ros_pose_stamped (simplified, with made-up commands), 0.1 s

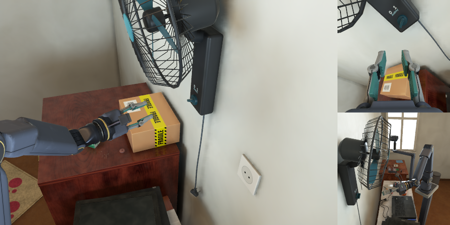R 628 -40 1222, 92 -38 -10, -33 -62 -71, 30. Camera 58 -368 1723, 73 32 -61, 41 -91 1
pose: {position: {x: 0.6276, y: -0.0404, z: 1.2219}, orientation: {x: -0.616, y: 0.415, z: -0.656, w: 0.135}}
gripper: {position: 0.0303}

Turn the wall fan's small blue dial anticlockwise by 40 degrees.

pose: {position: {x: 0.6587, y: -0.0496, z: 1.2169}, orientation: {x: -0.553, y: 0.461, z: -0.683, w: 0.125}}
